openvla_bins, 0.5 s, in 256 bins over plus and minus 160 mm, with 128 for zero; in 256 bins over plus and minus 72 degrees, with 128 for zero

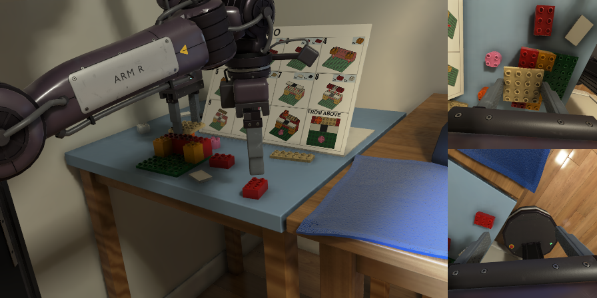R 49 4 670, 9 93 35, -3 35 -94, 110. L -87 -60 1003, 10 93 36, -51 35 -79, 63. Base. Camera 1129, -9 -93 -35

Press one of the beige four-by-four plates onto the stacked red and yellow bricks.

128 128 128 128 128 128 255 135 139 111 128 136 131 123 128 128 128
